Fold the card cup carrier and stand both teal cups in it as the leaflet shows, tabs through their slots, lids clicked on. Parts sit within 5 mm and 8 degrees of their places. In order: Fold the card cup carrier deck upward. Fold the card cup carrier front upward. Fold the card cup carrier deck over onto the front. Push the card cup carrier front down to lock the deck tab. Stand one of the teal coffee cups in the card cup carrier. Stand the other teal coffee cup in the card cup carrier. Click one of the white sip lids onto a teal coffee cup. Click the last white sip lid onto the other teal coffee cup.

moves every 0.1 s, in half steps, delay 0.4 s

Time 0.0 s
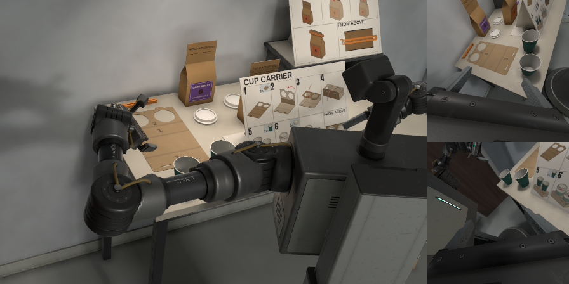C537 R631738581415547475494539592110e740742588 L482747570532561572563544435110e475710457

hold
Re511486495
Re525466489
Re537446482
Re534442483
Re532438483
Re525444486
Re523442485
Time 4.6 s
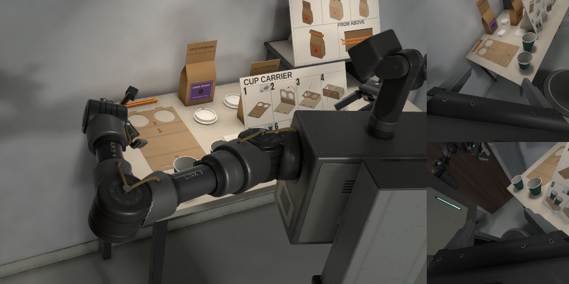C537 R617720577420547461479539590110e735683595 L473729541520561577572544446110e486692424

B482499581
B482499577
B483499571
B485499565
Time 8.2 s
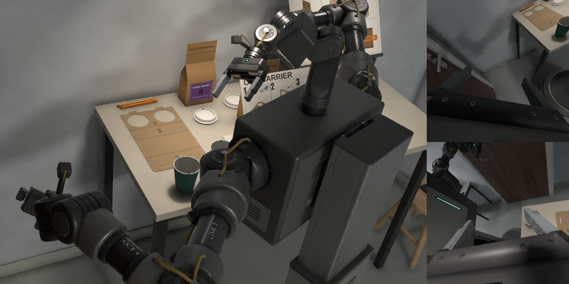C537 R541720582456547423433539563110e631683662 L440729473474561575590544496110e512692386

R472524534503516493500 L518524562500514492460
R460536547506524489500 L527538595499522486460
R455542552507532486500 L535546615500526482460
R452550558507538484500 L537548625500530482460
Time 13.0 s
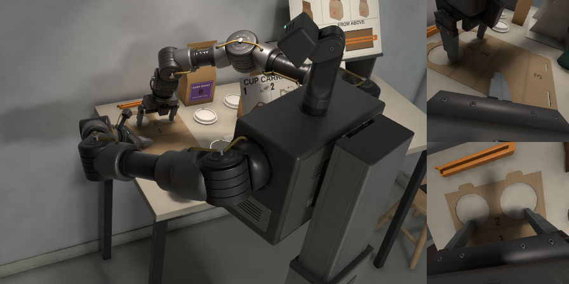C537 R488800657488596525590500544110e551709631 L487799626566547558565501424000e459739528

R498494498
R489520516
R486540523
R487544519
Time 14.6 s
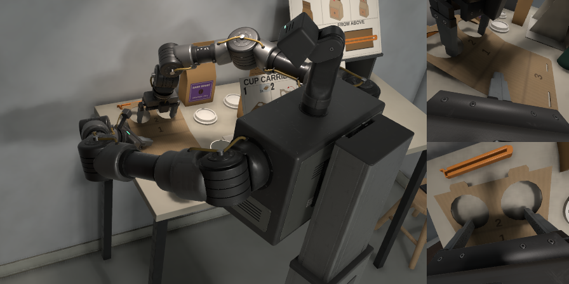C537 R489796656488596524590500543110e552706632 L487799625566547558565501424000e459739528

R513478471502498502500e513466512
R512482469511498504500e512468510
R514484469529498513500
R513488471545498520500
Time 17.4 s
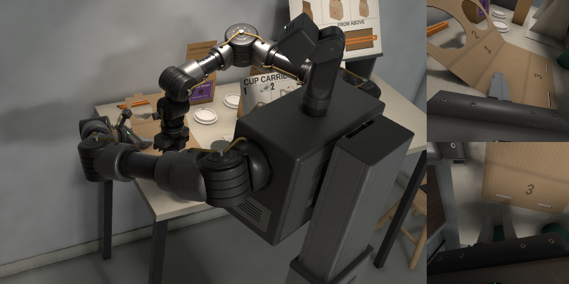C537 R505795588505599491563504577020e548703627 L487799625566547558565501424000e459739528

hold
hold
hold
R497504505
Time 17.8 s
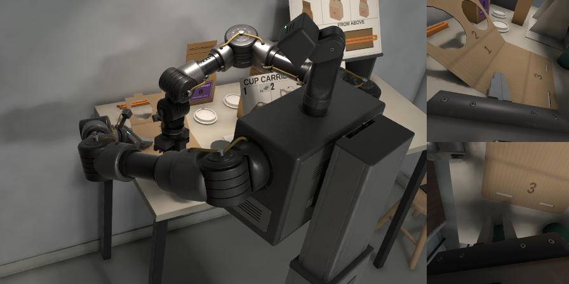C537 R505795588504599491563504578020e548703627 L487799625566547558565501424000e459739528

R495506505
R493506507
R495504505
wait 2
R496506503
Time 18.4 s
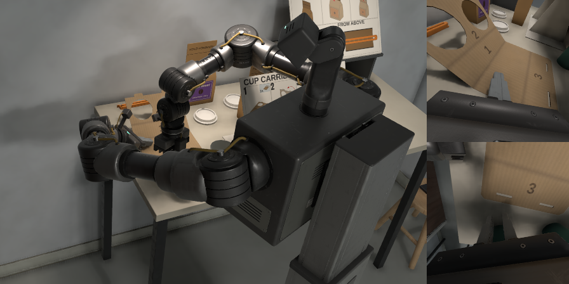C537 R505795589505599491563504578020e548703627 L487799625566547558565501424000e459739528

R493520504493502497500 L499532496493502504500
R488534502487504494500 L499532496493504504500
R489536506489504494500 L499532496
R491528508
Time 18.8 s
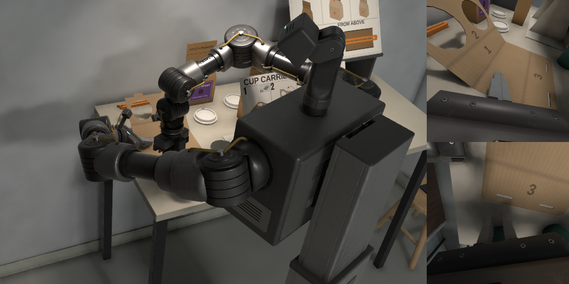C537 R504796589505599491563504578020e548703627 L487799625566547558565501424000e459739528

R492516512
R493508516
R491508518
R489506518
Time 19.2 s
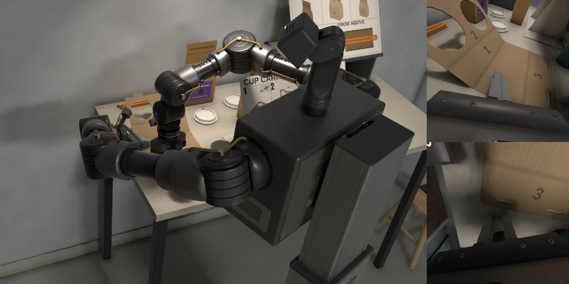C537 R503801589507599484565507576020e547708626 L487799625568547557564502423000e460738529

R491500516
R491492516
R493484516
R491478516
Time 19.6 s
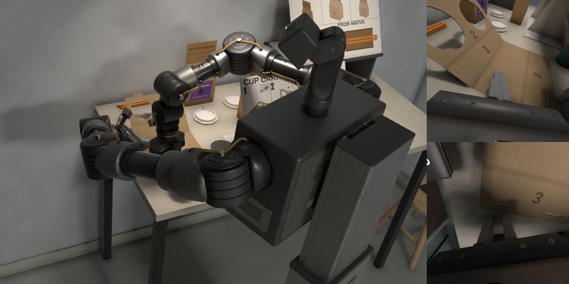C537 R503801590508598484565507576020e547708626 L487799625567547557564502423000e460738529

R490474520
R488470523
R485468527
R485466529
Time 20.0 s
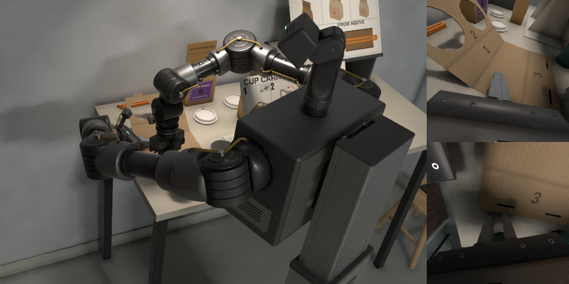C537 R502798591508598483565507576020e548706627 L487799625567547557564502423000e460738529

R484470532511500506500
R482476534523500512500
R482484534529498515500e496462491
R482490534531498514500
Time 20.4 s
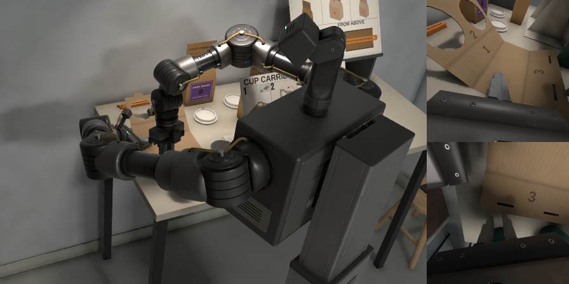C537 R501791594508598484565507576020e548701627 L487799625567547557564502423000e460738529

R482496534527500513500
R484500534520500510500
R487502527511500506500
R493500516507500503480
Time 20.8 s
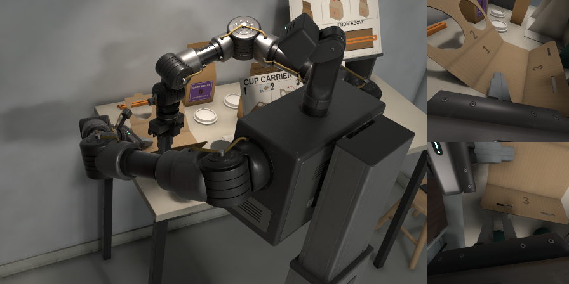C537 R499786599500600501564499577020e547695626 L487799625567547557564502423000e460738529

R502492491507500503500e495472487
R512484477509500504500e491460477
R501470506510500508500
R485462556508502509500 L499528494
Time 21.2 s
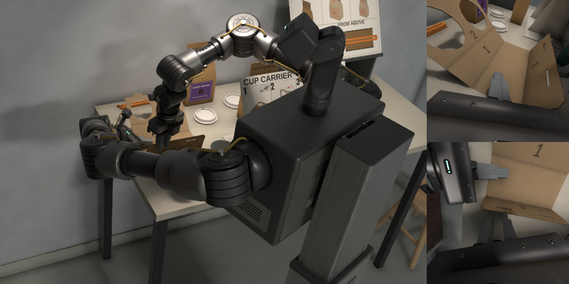C537 R497786603495599512565495576020e547693625 L487799625568547557564502423000e460738529

R472460605506504511500 L500508498
R470466626506504511500 L500490500
R468468637507504515500 L494486509
R469470633507502515500 L490488520
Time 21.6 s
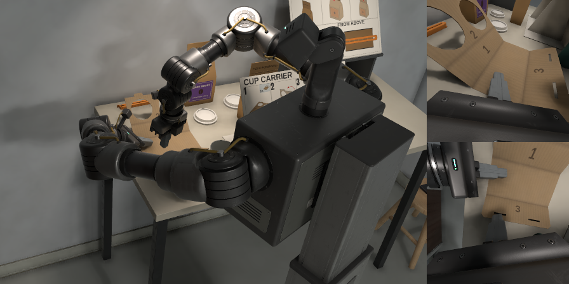C537 R497780605490598518565493575000e548685624 L487799625567547557564502423000e460738529

R470474636509504515500 L491496524
R469482639509504515500 L489500525
R466492637509504515500 L491502516
R465500633507504515500
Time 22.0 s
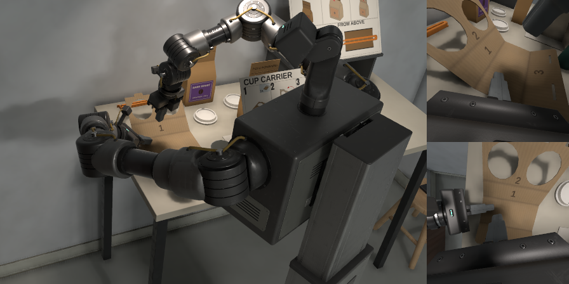C537 R491773631482596522568496573000e556682633 L485798627567550555564500423000e460736530

R469510608507502513500
R474514583506502511500
R483516548
R490510522503500504500
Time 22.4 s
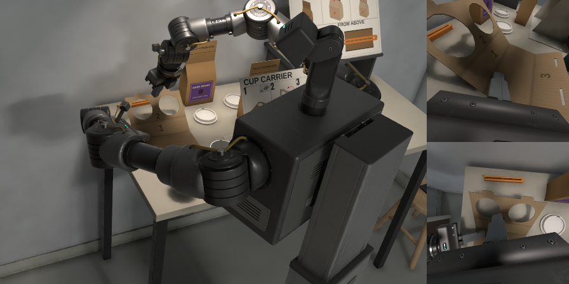C537 R484771662473592529571499571000e560685638 L484798630567550555564500423000e463735535

R495506505
hold
hold
hold
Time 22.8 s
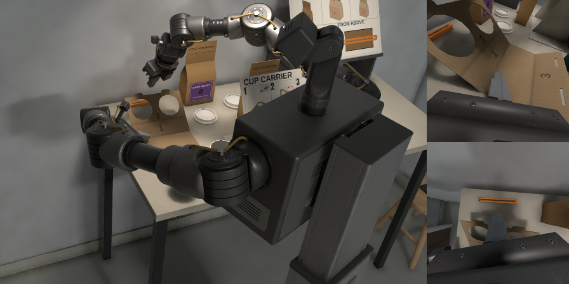C537 R481773671470590531571500571000e560690639 L484797630567550555564500423000e463735535

hold
hold
R503500495
R503498495
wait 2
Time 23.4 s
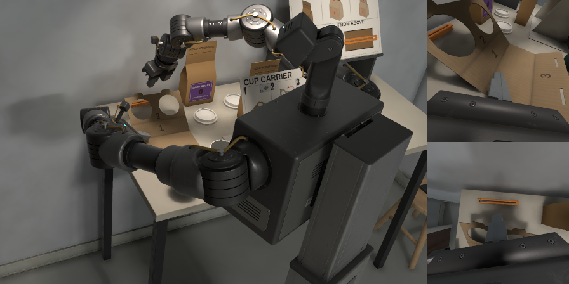C537 R481773672469590531571500571000e559691639 L484797630567550555564500423000e463735535

hold
R498528500500500502500 L500504500
R496552501 L502510500500498500500
R496554503 L504522497
R496534503 L503532495
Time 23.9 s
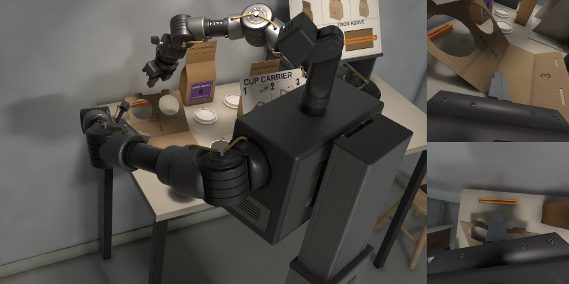C537 R481773671469590531571500571000e560690639 L484797630567550555564500423000e463735535

R502516498 L501528496
R504504497502498502500
R502488491510498510500
R507470482523500522500
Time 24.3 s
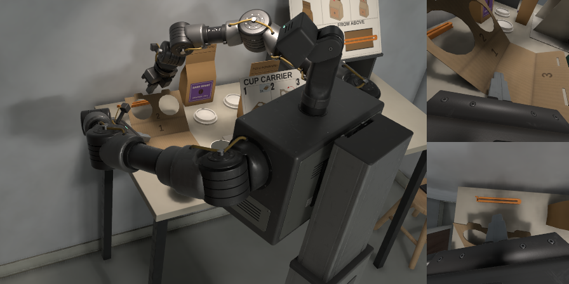C537 R480781671469590531571500571000e559697639 L484799630566549556565501424000e464736535

R517448460533500534500e558470546
R526434438541500543500e550476537
R535442420534500536500
R541462408521498524500
